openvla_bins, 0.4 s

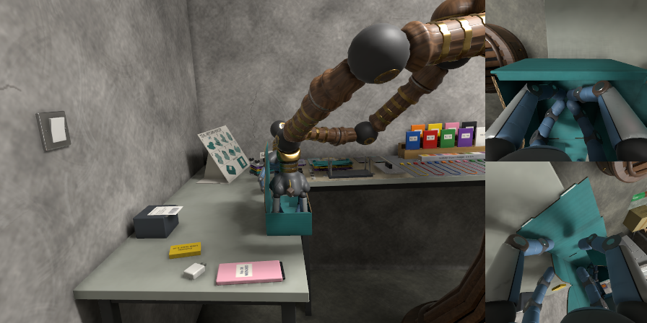R 148 127 1218, -5 94 -33, 5 -33 -94, 72, tips 0 -46 179, 46 0 178, 0 46 179, -46 0 179. L 159 204 1016, 5 97 23, -78 18 -60, 10, tips 0 16 170, 15 1 171, 1 -14 171, -14 1 171. Base. Camera 1236, -8 -97 -21

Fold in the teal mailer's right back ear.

157 129 122 146 83 158 94 128 128 128 128 128 128 128 128 128 128 128 128 128 128 128 128 128 128 40 128 128 128 128 128 128 128 128 128 128 128 128 128 128 128
